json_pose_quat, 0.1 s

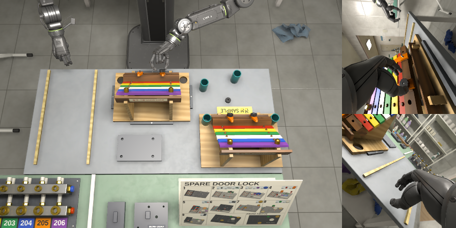R 449 -373 91, 10 0 -100, 98 20 10, 30, tips 13 18 104, 20 61 105, 5 61 106, -8 34 56, -18 33 50. L 499 38 100, 76 -2 -65, -21 94 -27, 37, tips 13 -15 104, 20 -64 105, 5 -64 105, -9 -34 56, -18 -33 50. Base. Camera 1126 77 1246, -34 1 -94, 1 100 0
{"right": {"position": [0.449, -0.373, 0.091], "rotation": [0.037, 0.633, 0.772, 0.032], "gripper": 0.030, "thumb": [0.013, 0.018, 0.104], "index": [0.020, 0.061, 0.105], "middle": [0.005, 0.061, 0.106], "ring": [-0.008, 0.034, 0.056], "little": [-0.018, 0.033, 0.050]}, "left": {"position": [0.499, 0.038, 0.100], "rotation": [0.411, -0.156, 0.894, -0.082], "gripper": 0.037, "thumb": [0.013, -0.015, 0.104], "index": [0.020, -0.064, 0.105], "middle": [0.005, -0.064, 0.105], "ring": [-0.009, -0.034, 0.056], "little": [-0.018, -0.033, 0.050]}, "base": [0.000, 0.000, 0.000]}

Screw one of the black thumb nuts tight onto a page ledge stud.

{"right": {"position": [0.449, -0.374, 0.090], "rotation": [0.036, 0.633, 0.772, 0.032], "index": [0.020, 0.060, 0.105], "middle": [0.005, 0.061, 0.105], "ring": [-0.009, 0.033, 0.055], "little": [-0.018, 0.033, 0.049]}, "left": {"position": [0.500, 0.045, 0.099], "rotation": [0.374, -0.434, 0.793, -0.206]}}
